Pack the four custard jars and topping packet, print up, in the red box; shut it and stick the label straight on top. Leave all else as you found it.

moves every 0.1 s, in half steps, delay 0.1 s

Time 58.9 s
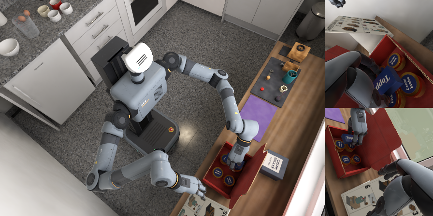C564 R511732266498598480600500491096t517487622i529606623m506607625r482607621e413732274 L575767300519596479558507581040t517483624i526427625m506427624r487458556e564745412

L500542502
L498532501
L498522500t501490499i500506499m500506499r500499500
Lt500497500i500502500m500502500r500499500
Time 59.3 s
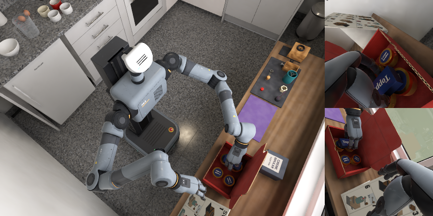C564 R511732266498598480600500491096t517487622i529606623m506607625r482607621e413732274 L575776300519596479557507582040t517483624i526427625m506427624r487458556e563749413

L500502500t500501500i500499500m500499500r500501500
Lt500501500i500498500m500498500r500501500
Lt500501500i500498500m500498500
Lt500502500i500498500m500498500
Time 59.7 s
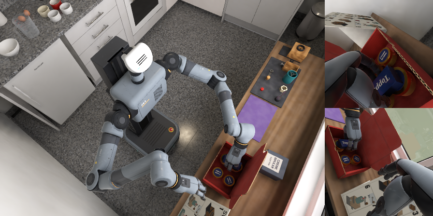C564 R511732266498598480600500491096t517487622i529606623m506607625r482607621e412732274 L575777300519596479558507582044t516485624i526425625m506425625r487458556e563750413

Lt500505500i501494500m500494500r500500502
Lt500507500i501491500m500490500r500501505
Lt500505500m500492500r500502506
Lt500502500r500501506
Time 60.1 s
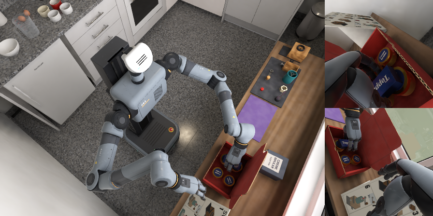C564 R511732266498598480600500491096t517487622i529606623m506607625r482607621e412732274 L575777300519596479558507582057t516491624i527417625m506417625r487459560e563750413

Lr500500505
hold
Lr500500502
hold
hold
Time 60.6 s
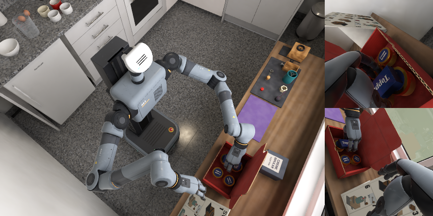C564 R511732266498598480600500491096t517487622i529606623m506607625r482607621e412732274 L575777300519596479558507582060t516492624i527415625m506415625r487460566e563750413

L500474502
L501448504
L509440521499500498500
L521448540499502498500
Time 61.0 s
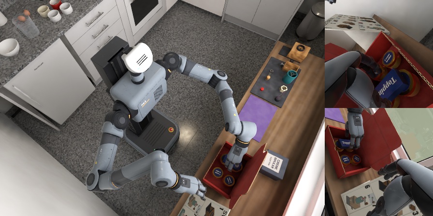C564 R511732266498598480600500491096t517487622i529606623m506607625r482607621e412732274 L575770301519596479558507581060t516492624i527415625m506415625r487460566e563747413

L533476560
L541510568498502500500e510504558
L539538561e504514559
L531552549500502498500
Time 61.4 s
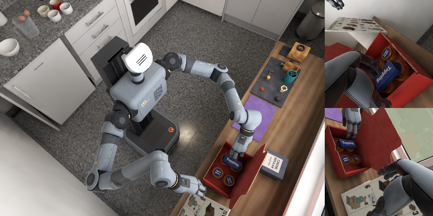C564 R511732267498598480600500491096t517487622i529606623m506607625r482607621e412732274 L582768314521595477559507580060t516492624i527415625m506415625r487460566e566746423

L522546534500502498500
L515530524
L515514524
L519506531
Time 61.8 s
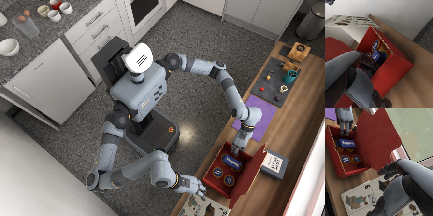C564 R511732266498598480600500491096t517487622i529606623m506607625r482607621e413732274 L587776320521595476560506580060t516492624i527415625m506415625r487460566e565750431

L526502545
L535500558
R501500502 L541500568
L541500570i500502500m500502500
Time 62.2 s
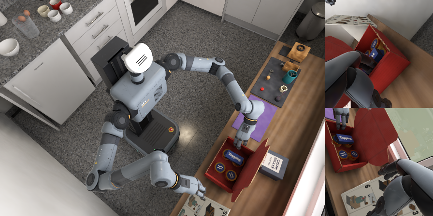C564 R511732266498598480600500491096t517487622i529606623m506607625r482607621e412732274 L593776331521595476560507580062t516492624i527414625m506413625r487460566e565750438

L538500565
L532500555i500503499m500503499
L524500543
L516500527i500502500
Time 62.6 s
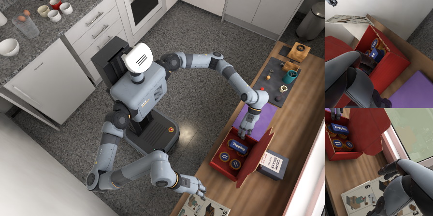C564 R511732267498598480600500491096t517487622i529606623m506607625r482607621e413732274 L600776344522595476560507580061t516492624i527415625m506414625r487460566e564749448

L507500512
L503500505
hold
Li500501500m500501500
R503498503498502500500t500502501i500498501m500497500r500497500 L500496500
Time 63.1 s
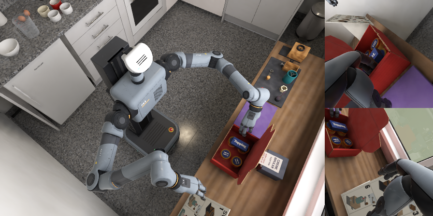C564 R511732266498598480600500491096t517487622i529606623m506607625r482607621e413732274 L602776347522595476560506580060t516492624i527415625m506415624r487460566e563748450

R522494512498504493500t500508502i499492501m500492500r501492500 L498480500
R544490521498506483500t500511501i499489501m500488500r501488500 L499462498m500501500
R562486532496508476500t500511501i499488500m500488500r501488500 L499452496i500500501e508478494
R575484539495510472500t500504500i500499500m500499500r500495500 L499454498500500502500i500499500m500499500e508478494
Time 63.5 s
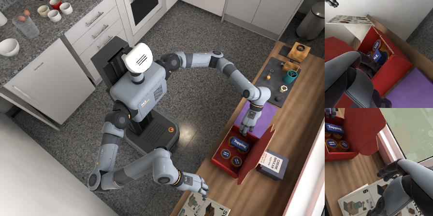C564 R515731268502598479599496489091t517493623i528600625m506601625r483601621e415733274 L602773347522595477560506580060t516492624i527416625m506416624r487460566e564747449

R584482543494512468500t500514501i500493501m500497500r500496500 L497464503501496506500e504484501
R588482544494512466500t500504500i500497500m500496500 L496470509499490512500
R588482544494512466500t500508500i500495500m500496500 L493460521501478523500
R588482544492512465500t500497499i500502499 L490444531501468531500
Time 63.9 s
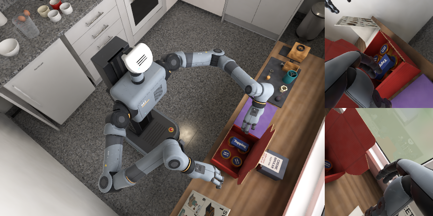C564 R535727278523594473594471480068t517507624i527589625m506593625r483591621e428736273 L601764348518596477556509582060t516492624i527415625m506415624r487460566e565743450

R588484544492512465500i500501500m500499500 L489436536501460537500
R588486544494512466500 L490436539501454539500
R590488543494512466500 L495444536501452539500
R590492543492512465500 L499452531501450537500e485470546
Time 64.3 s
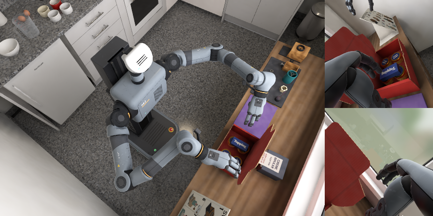C564 R555723287543584466581448474070t517504623i528590625m506591625r484591621e444741276 L598750355498598480526520594060t516492624i527415625m506415624r487460566e563738457

R590496543492512465500 L506462526502448535500e483468545
R588500542494512466500 L511470521500448533500
R588506542494512468500 L518478517497446530500
R585512539493512469500e567514547 L526486513493444529500
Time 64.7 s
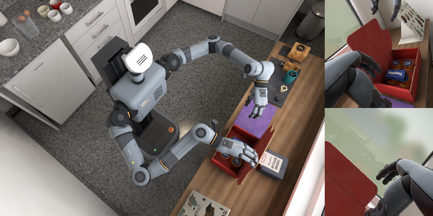C564 R576721297559569458562428470070t517504623i528590625m506590625r484591621e462746284 L599741361479595476483521596060t516492624i527415625m506415624r487460566e560732466

R572512534495510472500e555506542 L531494508489444526500
R555512526495506478500 L536498505488444524500
R530508513497502489500 L539500501482446522500
L543504500478448521500
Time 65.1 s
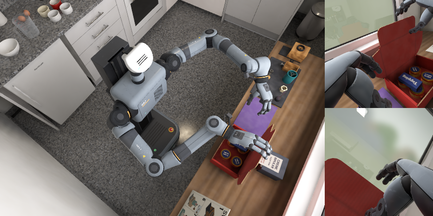C564 R592723304568554450544416469070t517504623i528590625m506590625r484591621e475748293 L605739363473587459440519578060t516492624i527415625m506415624r487460566e555727474

L546508499474448520500
L547508495469450519500e485492519
L543510494467456517500e491504512
R500500500 L539512493465462516500e496524507
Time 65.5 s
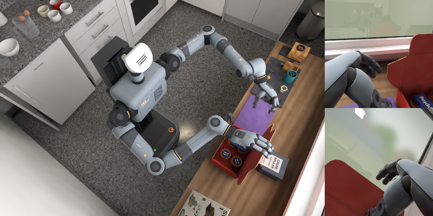C564 R593723305568553450543415469070t517504623i528590625m506590625r484591621e475748294 L615740362479575437415519550060t516492624i527415625m506415624r487460566e552725478

Re500500500 L532514487461466517500e500560500
L529516482458468519500e501606486
L524518477454470522500e493648469
L519522472449474523500
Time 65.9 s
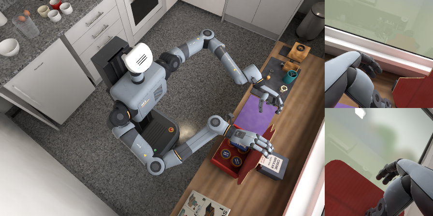C564 R593723305568553450543415469070t517504623i528590625m506590625r484591621e475748294 L624742359492549413402514517060t516492624i527415625m506415624r487460566e552737478

L512522466451478525500
L504522460455484524500
L498516465467490517500
L496510476481496510500
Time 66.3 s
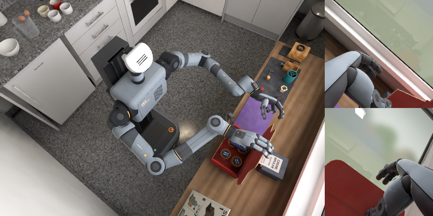C564 R593723305568553450543415469070t517504623i528590625m506590625r484591621e475748294 L627745352501515401400498499060t516492624i527415625m506415624r487460566e547769464

L497504489490498506500
hold
hold
hold
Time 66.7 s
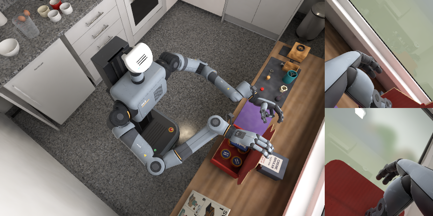C564 R593723305568553450543415469070t517504623i528590625m506590625r484591621e475748294 L627746348503505400400493497060t516492624i527415625m506415624r487460566e544776458

hold
Lt500502500i500497501m500499501r500500501
Lt500508500i501490501m500493501r500502513
Lt501516500i501487501m500486501r500489539
Lt501518498i502484498m500482500r497454552
Lm500485499r495436538
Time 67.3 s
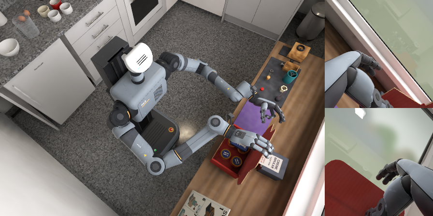C564 R593723305568553450543415469070t517504623i528590625m506590625r484591621e475748294 L627746348503506400400493497085t517505624i528402626m506404626r487457596e544776458

Lm500492499r496448513
hold
Lr499491498
R500502500500502498500 Lt500498501i500503501m500503500r500500499
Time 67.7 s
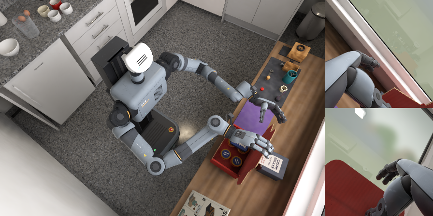C564 R593723305568553450543415469070t517504623i528590625m506590625r484591621e475748294 L627746348503506400400493497096t517512622i529395624m506393625r482396622e544776458

R501518496499502496500 L499496504t500493502i499508501m500508500r501507499
R504536493495500495500 L501494506t500488502i499511501m500512500r501511500
R507542487494500492500 Lt500487501i499509499m500512500r501511500
R511540488491500487500 Lm500512500r501512500
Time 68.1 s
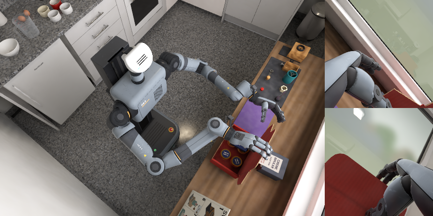C564 R594728304570550448540413471070t517504623i528590625m506590625r484591621e474751294 L627746349503506400400493497083t517504624i528407627m506403625r483404621e544776459

R508534492488498483500 Li499506499m500512500r501511500
R505524497484498480500 Li499510500m500512500r501511500
R498522500483500477500i500496500 Lt499498498i499512500m500512500r501512500
R495524503481500475500t500497500i500496501m500503500r500503500 L500500500t499492499i499511500m500505500r500505500
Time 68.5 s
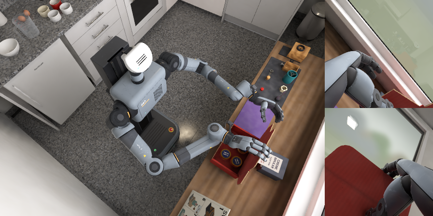C564 R595732302576534444527406480073t517504623i528596624m506590625r483591621e473755295 L627745349503506400400493497062t517496624i527417625m506419625r484419621e544775459

R495526505481500477500t500489500i500501501m500508500r499509500e496506499 Lt500490500i500505500m500505500r500505500
R495528503482500479500t500486499i501506501m500513500r499515499e498502500 Lt500489500i500504500
R495530503485500484500t500485497m500511500r499513499 Lt500498500i500503500
R495532505490500489500t500488496i499495502r499509499 Lt501489499i499509499m500505499
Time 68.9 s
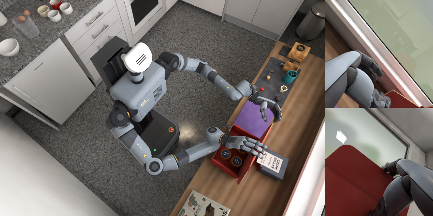C564 R592734304580512441509401492096t517492623i530612621m506601625r482604621e472756295 L626745350503505400400493497044t517485624i526425625m506425625r485425621e544776459

R493536504495500495500i499487505r500502500 Lt500497500i500501500m500501500
R490540506t500501501i498484506r500497501 Lt500493499i500502499m500502499
R492546506502500507500t500505502i498481507r501494502 L505504497t499500500i500496500m500498500
R495552503505500512500i498478508r501493502
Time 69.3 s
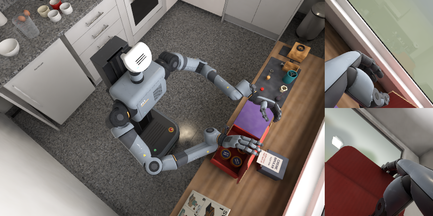C564 R589737307581506441504400495096t517484621i530616619m506608624r482612619e471758295 L626745350503505400400493497034t517479623i526429624m506428624r485425621e544775459

R496550501507500514500t500503501i498478507r501492502
R490538506507500512500i498482505r500497501
R488530505507502512500i499487503 Lt500501500
R488520505508502510500i499490502r500501500
